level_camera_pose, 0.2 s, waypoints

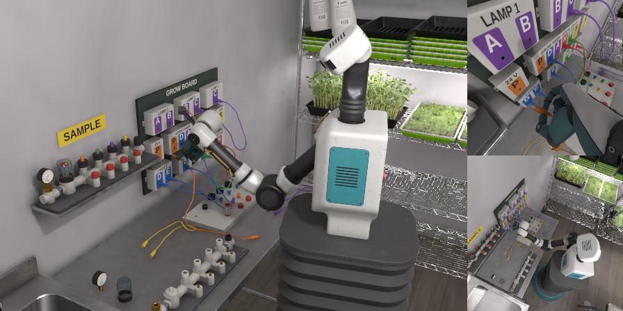R -197 738 1626, -61 78 -14, 14 28 95, 1, tips 21 34 106, 21 56 108, 7 45 62, -10 44 56, -22 42 51. Base. Camera 975, 0 40 92, 100 0 0
R451684656439578486514528595001t500500500i500500500m500500500r500500500l500500500 B500500500

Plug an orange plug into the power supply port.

R448686659437577492535537586000t502512494i499488492
